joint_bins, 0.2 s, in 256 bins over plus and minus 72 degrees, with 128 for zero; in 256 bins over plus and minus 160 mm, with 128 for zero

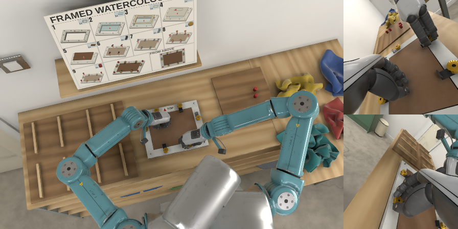R joints 123 36 -124 127 78 -27 20, 396 -45 855, -1 1 -100, 23 97 0, 11, tips 12 35 124, 24 58 124, 5 63 125. L joints 90 36 -84 101 88 -54 -15, 510 50 852, 0 0 -100, -24 97 0, 6, tips 15 -36 124, 24 -57 125, 6 -57 125. Torso joints 205. Base. Camera 65 119 2159, 35 -9 -93, -25 -97 0

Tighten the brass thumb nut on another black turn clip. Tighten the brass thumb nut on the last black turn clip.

128 128 128 128 125 128 131 1 129 128 128 128 128 128 128 128 128 128 128 128 128 128 128 128 16 128 128 128 128 128 128 128 128 128 130 128 128 128
